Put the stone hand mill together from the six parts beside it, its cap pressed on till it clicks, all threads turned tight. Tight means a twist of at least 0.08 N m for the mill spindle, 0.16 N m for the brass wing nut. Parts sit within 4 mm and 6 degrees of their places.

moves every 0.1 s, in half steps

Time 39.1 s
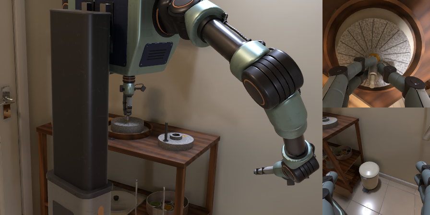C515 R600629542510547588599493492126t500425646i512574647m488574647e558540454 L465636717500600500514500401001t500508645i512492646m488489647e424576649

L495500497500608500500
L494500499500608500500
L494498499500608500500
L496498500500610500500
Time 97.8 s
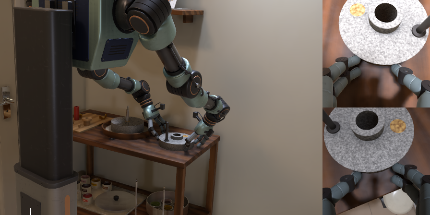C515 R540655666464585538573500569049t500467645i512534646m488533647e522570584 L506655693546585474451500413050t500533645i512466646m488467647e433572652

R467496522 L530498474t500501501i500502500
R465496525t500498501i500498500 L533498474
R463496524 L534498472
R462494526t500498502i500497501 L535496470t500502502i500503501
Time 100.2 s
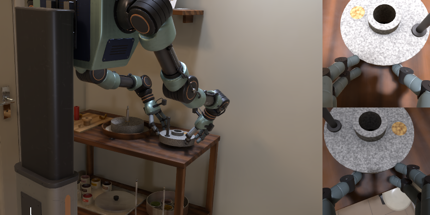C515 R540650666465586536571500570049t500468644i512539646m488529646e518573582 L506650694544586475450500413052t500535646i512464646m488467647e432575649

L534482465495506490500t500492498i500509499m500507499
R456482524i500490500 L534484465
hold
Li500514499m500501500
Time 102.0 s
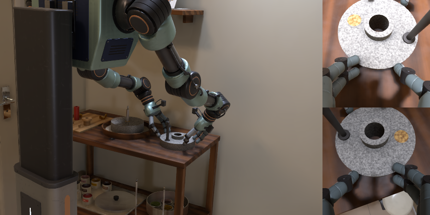C515 R539651667461584538570500572056t500462645i512535646m488536647e521571584 L507651692547584471447500415057t500539646i512465646m488464646e433572652

R500502496 Lt500498500
Ri500501500 Lt500498500
Li500499501
R500500496i500502500e499510497 L497500498t500497500e498508499
Ri500502501e494522494 Le496520495
Re493532493 Le494530494
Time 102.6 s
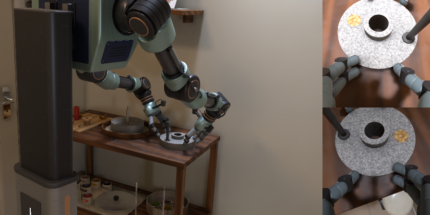C515 R539651667461584538570500572055t500463645i512536646m488536647e520573583 L507651692547583471447500415056t500538646i512464647m488464646e432575651

Re491540492 Li500499500e495536492
Rt500501500e491544492 Le495542492
R499500497e493546493 L498500499e497544493
Re493546496 Li500499500e496544495
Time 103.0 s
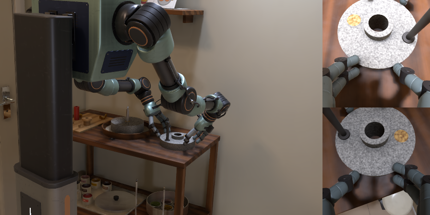C515 R539651667461584538570500572055t500463645i512535647m488536647e518583581 L507651692547584471447501415056t500537646i512464646m488464646e430584649

Ri500502500e495546497 Le498544496
Re497542498 L498500499t500497500e499542497
Ri500503500e498538499 Le501538498
Re497534501 L498502499e500534500
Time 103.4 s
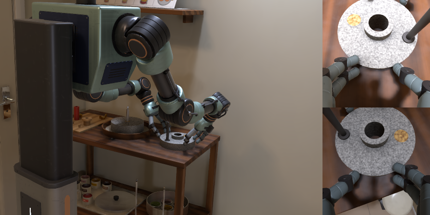C515 R539651667461584538570500572055t500463645i512536646m488536647e516593580 L507651692547584471447500415056t500537646i512464646m488464646e430594647

Re499530502 Li500499501e502528501
R499502497e501522503 Le502522501
Re502514501
hold
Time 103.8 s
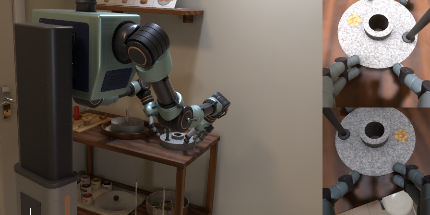C515 R539651667461584538570500572055t500463645i512536646m488536647e516598580 L507651692547584472447501415056t500537646i512464647m488464646e429600647

Lt500498499
Ri500502501
hold
Li500498500
Rt500501500i500501501m500499500 Li500499500m500501500
R506500494t500509500i500491500m500491500 L493502503t500500501i500509500m500509500
R514500490500498500500t500512500i500488500m500488500 L486500510499502502500i500512500m500512500
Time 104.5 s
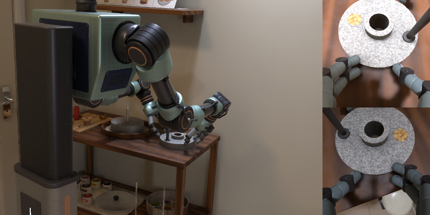C515 R540651667461584538570500572051t500466646i512535647m488534647e516598580 L507651693547583472447501415054t500536645i512465647m488466647e429600647

R523502491500494500500t500512500i500487500m500488500 L485500519499504502500t500501500i500512500m500512500
R525502497500492500500t500507499i500494499m500494499 L489502524499506502500t500492499i500504499m500503499
R525506506500492500500t500517494i500487496m500486496 L500508526501510503500t500479495i500509497m500510497
R518514513500490500500t500525489i500480493m500480493 L509514523502512501500t500469491i500517494m500517494
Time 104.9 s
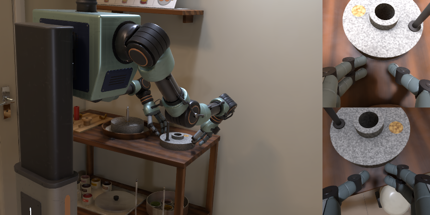C515 R545653667458584536565500576016t500484642i512519645m488517645e522595581 L506653699544584468442499419027t500523643i512479645m488480645e430595653

R513516517500490500500t500501500i500498500m500498500 L514516516500510500500t500498501i500502501m500502501
R505514515498494499500t500488505i500507503m500508503 L512514508500506500500t500505503i500498502m500497502
R500508507i500510504 L509508501t500509505i500493503m500492503
R497500501501498498500
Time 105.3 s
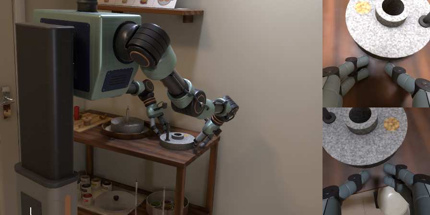C515 R547656670457584533562501578023t500479645i512520646m488519646e526587587 L508656701543584466439499421025t500522645i512480646m488480646e435588658

hold
Lm500499501
hold
R496498500 L500498496
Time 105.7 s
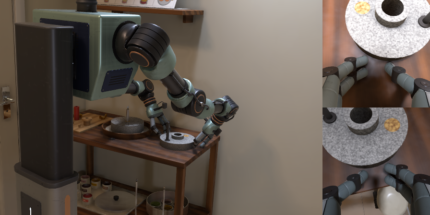C515 R547655670457584533561500579026t500478645i512521647m488521646e526586588 L508655701543584467439500421027t500523646i512479646m488479646e435588658

R491494504 L505496492
R488492504 L508494488
R487494506 L508494488
R484496506 L510494488
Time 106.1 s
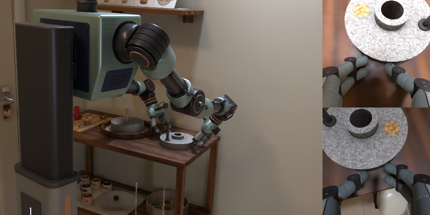C515 R546655671458584533561500579026t500478645i512521647m488521646e526586588 L509655699542585467439499421026t500522645i512479646m488479647e436588658

R480494509 L514494485
R475494513 L519492481
R473492516502502504500t500499501 L523492479
R468492520 L529490476t500502501
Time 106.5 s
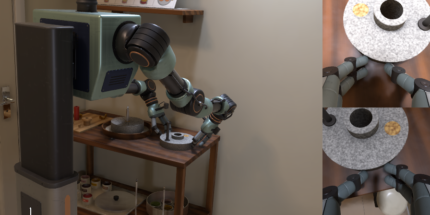C515 R546655671459585532561500579026t500478645i512521647m488521646e525586589 L509655699541585467438499421026t500521645i512479646m488479647e436588657

R464490522t500499501 L532490473
R462490523i500501500 L534490472496498495500
R461490525 L535490470t500502501
Li500499501
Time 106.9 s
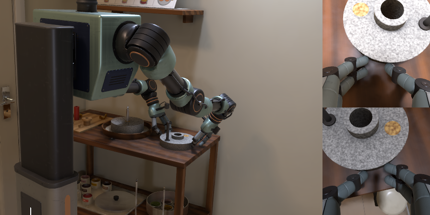C515 R546655671459586531561500580026t500478645i512521646m488521646e525586589 L510655699539586468438499422026t500522645i512479646m488479647e437588657

L535490468
R459490524t500498502
Li500498501
hold
R458488525i500501501 L535488468t500502502
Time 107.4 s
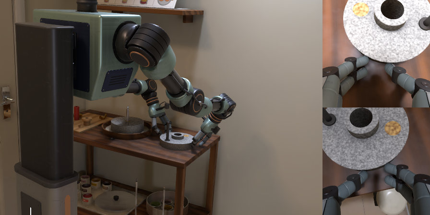C515 R546655671459586531560500580026t500478645i512521646m488521646e525586589 L510655699539587468438499422026t500523645i512480646m488479647e437588657

R458484525 L535484468i500497502
R458480525t500498502 L535478468
R458474525 L536474466i500498501
R456470524 L536468466
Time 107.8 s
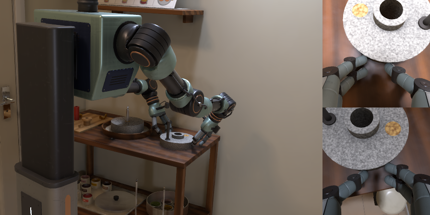C515 R546654672460586530560500580026t500478646i512522647m488521646e524587589 L510654700538587468437499422028t500522646i512477648m488479647e437589657

R456466524 L536466466
R456466524t500497501i500499499 L536466466i500501499
R458470525 L538468467i500502499
R458474525 L538472467
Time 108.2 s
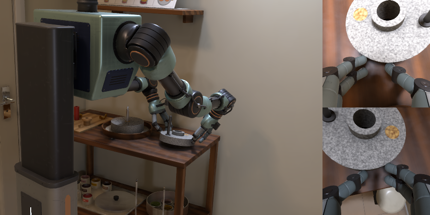C515 R546650672460587530560500580027t500477646i512522647m488521646e524588588 L509651699538587468437499422029t500523646i512477647m488479647e437589656

L538478467i500503499
hold
Ri500499500
Rt500499501 Li500503499
R458488525 L536486466t500501500
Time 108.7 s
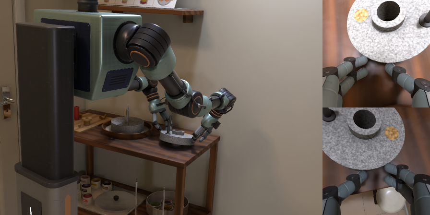C515 R546650672460587530560500580028t500476646i512522646m488521646e524588588 L510650700538587468437499422028t500524646i512477647m488479647e437589656

R458494525t500500501 L536492466t500500501i500503499
R458500525 L536500466t500499500
R458504525i500499500 L538504467t500499500i500503499
R461504525 L536504469
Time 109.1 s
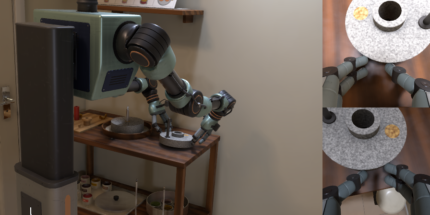C515 R545652671460586530560500580027t500477646i512521646m488521646e524587589 L509653699538587468437499422027t500523645i512479646m488479647e437589656

R462502523 L533502471
R469498518t500500501 L525498476i500502500
R477494509t500501500 L516496482
R486496503i500500501 L508496488
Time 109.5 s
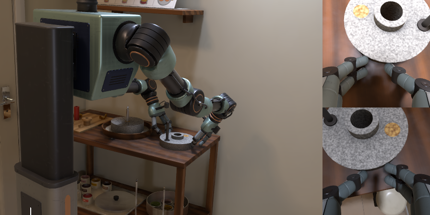C515 R546654671459586531560500580027t500477646i512521647m488521646e525586589 L509654699539586467437499422026t500522645i512479646m488479647e437588657

R497498498i500499500 L498498496t500501502i500501501
R504498493i500499500 L493498503
R510496492t500499500i500500499 L490498508t500502501i500499500
R511496493 L491494511i500499500
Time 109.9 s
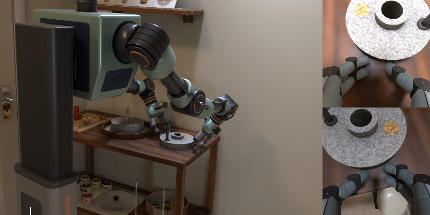C515 R547654671457584533561500579026t500477646i512521647m488521646e526586588 L508654700542584466438499421027t500523647i512480647m488479647e436588659

R508494498i500501500 L497494508t500500499
R503494499t500500499 L501494503i500499500
hold
L498496496
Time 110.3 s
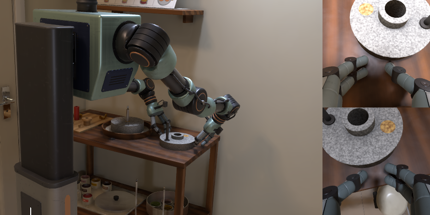C515 R548654671457584534562500579027t500477645i512522647m488521646e527585588 L509654702542584466439499421027t500523646i512479647m488479647e436586660

hold
R498496496
hold
R497496498500498500500 L499496497500502500500
R493496503500490500500 L504496493500506500500
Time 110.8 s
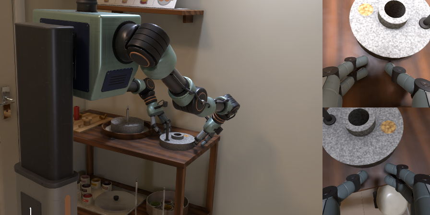C515 R548654671457584533561500579027t500477645i512522647m488521646e527585588 L509654702542584466438499421027t500523646i512479647m488479647e436586660

R487494509500482500500 L509494489500508500500
R486494508 L509494489500506500500
R485492505 L508494488
R485494502 L509494486
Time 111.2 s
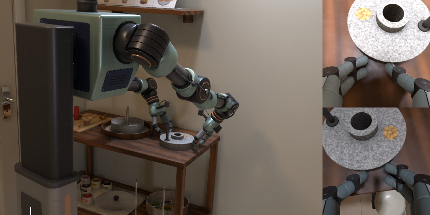C515 R546654673454584529555501584027t500477645i512522647m488521646e530576594 L510654701540585465435499424027t500523645i512479647m488479647e438583661

R481492504t500500501 L512492484
R476490508502500501500t500500501 L517490480499500497500
R471490512 L521490478
R467490515t500500501 L526490474
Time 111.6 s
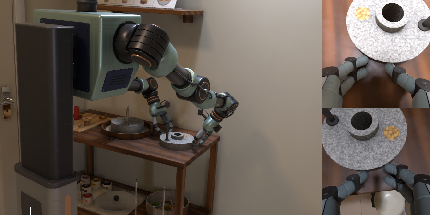C515 R546654673455585528554501584027t500477645i512522647m488521646e530576594 L511654701539585465434499425027t500523645i512479647m488479647e439584660

R462490519 L528488471
R459490519 L532488468
R458490521 L533488467t500500501
Rt500501501
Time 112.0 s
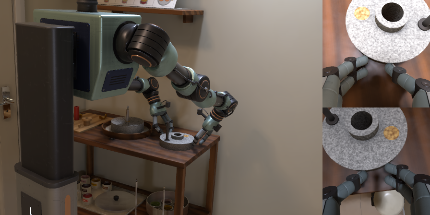C515 R546653673456586527553501585028t500476645i512522647m488521646e530575595 L511654700537586466433499425027t500523645i512479647m488479647e439584660

R457490520
hold
hold
Rt500502501 L535488468t500500502
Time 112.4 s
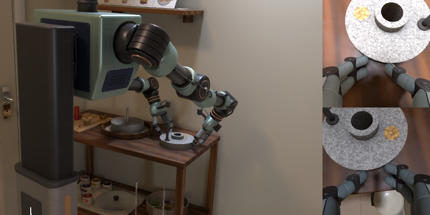C515 R546653673456586526552500585027t500477645i512522647m488521646e530575595 L511654700537586466433499426027t500523645i512479647m488479647e439584660

R456490522505504508500i500499500 L536488466494496491500
L536490466494498491500
R454490523505504508500t500502501 L537490464
hold
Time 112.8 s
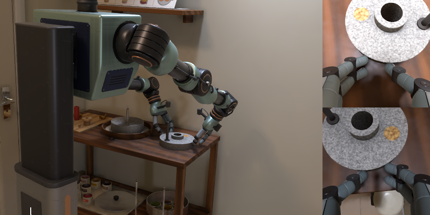C515 R546653674456586525551501586028t500476646i512522647m488521646e531570597 L511654701536586465432499427027t500523646i512479647m488479647e440582661

hold
hold
R454490520t500503500 L535488463
R454486520t500504500 L537486464
R456482522 L537482464t500499500
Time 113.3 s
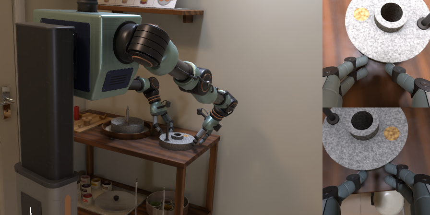C515 R546653673456586525551501586028t500476646i512522647m488521646e531570597 L511653700536586465432499427028t500524646i512479647m488479647e440582660

R456476522 L537476464t500498500
R454470520 L535470463
R451466521t500505500 L535464463
R453468522 L534466465t500496499
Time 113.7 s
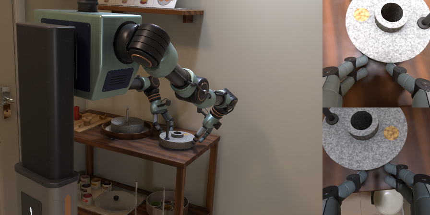C515 R546651673456587525551501586028t500476646i512521647m488521646e528578594 L511651700536587465431499427029t500525646i512479647m488479647e439584659

R454470523t500505499 L536470466t500495499
R454476523 L538478467
Lt500495499
Lt500494499
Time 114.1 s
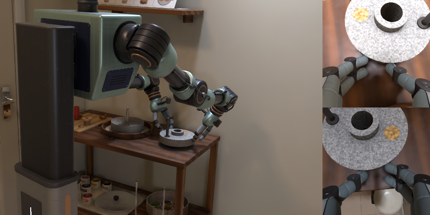C515 R546649673457587525551501586027t500477646i512522647m488521646e527579593 L511649700536587465431499427029t500525646i512479647m488479647e439585659

hold
hold
R454482523 L537480464t500494499
R454474523 L536472466494494491500
R454464523t500504499 L538462467t500493499
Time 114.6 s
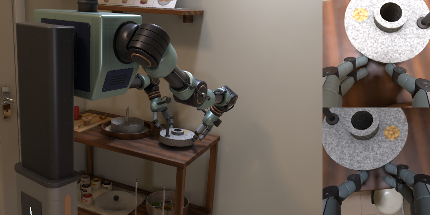C515 R546648673457587525551501586027t500477646i512522647m488521646e527580593 L511648700536587465431499427028t500524645i512478647m488479647e439585659

R454452523506504509500 L538452467493496493500
R454444523 L537444464
R454436523i500498499 L536434466i500501500
R454430523 L536428466t500492499
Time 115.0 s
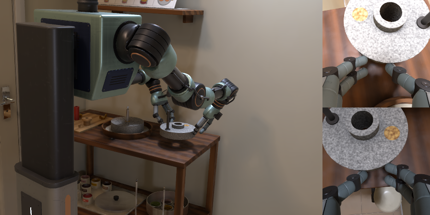C515 R546639673457587525551501586027t500477645i512522647m488521646e526582592 L511640700535587465431498428029t500524646i512478647m488479647e439585658

R454426523 L536424466
R456426522 L536424466i500502500
R456428522i500497500 L536426466
R457428523 L535426468
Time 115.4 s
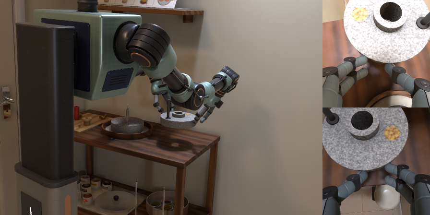C515 R546626673457587525551501586027t500477645i512522646m488521646e526582592 L511627700535587465431498428028t500523646i512477647m488479647e439585659

R457434523 L535432468
R457442523 L535440468i500503499
R458452521t500505500 L534452469t500492498
R458462521t500506500 L534462469
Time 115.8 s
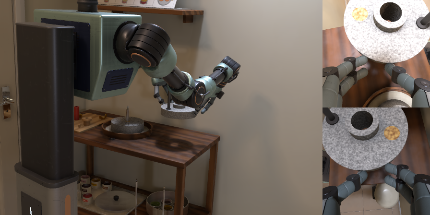C515 R546617673456587525551501586027t500477645i512522646m488521646e526580593 L511617700535587464431498428028t500523646i512478647m488479647e440583660

R458474521i500497500 L534472469i500503499
hold
Rt500506499 Li500504499
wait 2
Li500505499 B500501500
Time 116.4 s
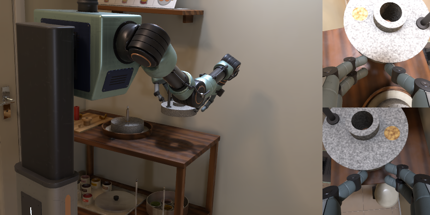C515 R546615673456586525551501586027t500477646i512522647m488521646e526580594 L511616700535587464431498428028t500523645i512477647m488479647e440582660

B500502500
Rt500506498i500496499 B499504500
B499506500
Li500506499 B499507500
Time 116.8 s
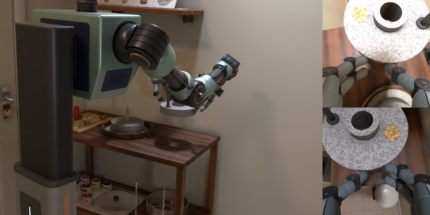C515 R545615674456586525551501586027t500477646i512522647m488521646e525580594 L510616701535587464431498428028t500523645i512477647m488479647e439582661

B499507500
Rt500507499 B499508500
B499509500
Li500506498 B499510500
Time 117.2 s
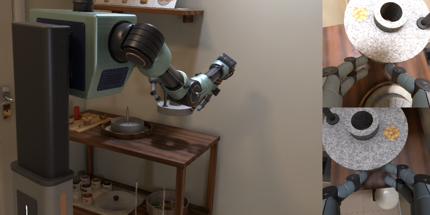C515 R542615676456586525551501586028t500476645i512522646m488521646e522580596 L507615703535587464431498428028t500523646i512478647m488479647e436582663

Ri500496500 Lt500491498 B499510500
B499510500
Rt500508499 B499510500
B499510500
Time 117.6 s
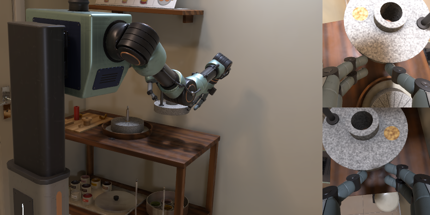C515 R538615679456586525551501586027t500476646i512522647m488521646e518580599 L502616705535587464431498428028t500523646i512478647m488479647e432582665

L533484467 B499509500
Rt500508498 B499508500
Ri500495499 B499508500
Li500507498 B499507500
